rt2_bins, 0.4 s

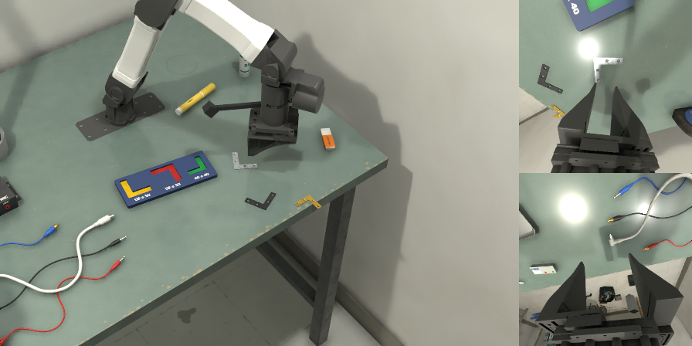R 399 -292 121, 8 4 -100, 0 100 4, 75. L 339 465 47, 1 0 -100, -77 64 -1, 30. Camera 1311 -261 1280, -54 41 -73, 58 81 4

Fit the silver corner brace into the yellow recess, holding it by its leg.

0 128 128 128 128 128 128 0 139 123 120 130 124 161 152
